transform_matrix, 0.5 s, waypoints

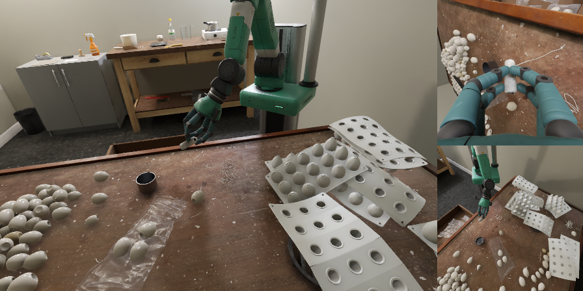R 592 -26 115, 53 -35 -78, -72 31 -62, 0, tips 18 -7 146, 18 6 146, -18 18 147, -18 -17 147. Camera 1090 488 520, -66 -53 -53, -59 81 -7
matrix: -0.455 -0.719 0.526 0.592 -0.886 0.308 -0.346 -0.026 0.087 -0.623 -0.777 0.115; gripper: 0.000; thumb: 0.018 -0.007 0.146; index: 0.018 0.006 0.146; middle: -0.018 0.018 0.147; ring: -0.018 -0.017 0.147

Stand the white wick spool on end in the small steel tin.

matrix: -0.735 -0.394 0.552 0.654 -0.578 0.789 -0.207 -0.045 -0.355 -0.471 -0.808 0.116; thumb: 0.018 -0.006 0.145; index: 0.018 0.004 0.144; middle: -0.018 0.013 0.145; ring: -0.018 -0.011 0.145
